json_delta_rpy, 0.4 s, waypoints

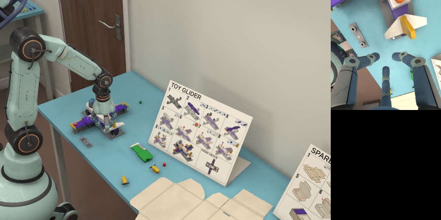R 310 -17 97, 0 1 -100, 64 -77 -1, 32, tips 0 -24 147, 21 12 147, -21 12 147. Base. Camera -445 -1431 1300, 50 65 -57, 80 -61 0

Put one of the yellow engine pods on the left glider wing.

{"arm": {"position": {"x": -30.1, "y": -109.2, "z": -17.8}, "rotation": {"roll": -0.4, "pitch": 0.0, "yaw": -27.2}, "thumb": {"thumb_x": 0.0, "thumb_y": -0.5, "thumb_z": 0.6}, "index": {"index_x": 0.1, "index_y": 0.1, "index_z": 0.0}, "middle": {"middle_x": 0.1, "middle_y": 0.1, "middle_z": 0.0}}}
